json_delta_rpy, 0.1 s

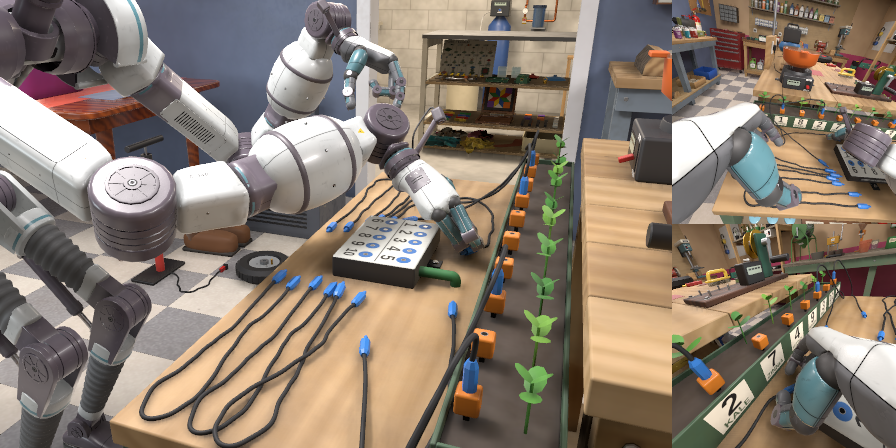R 967 69 20, 60 21 -77, 34 -94 0, 16, tips 24 32 133, 26 84 135, 9 54 93. L 695 337 194, 17 -62 -77, -96 -27 0, 50, tips 21 -10 153, 22 -106 154, 9 -55 93. Base. Camera 1084 -857 409, -35 86 -37, 93 37 0

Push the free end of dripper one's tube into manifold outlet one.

{"right": {"position": {"x": 0.1, "y": -0.1, "z": -4.3}}}
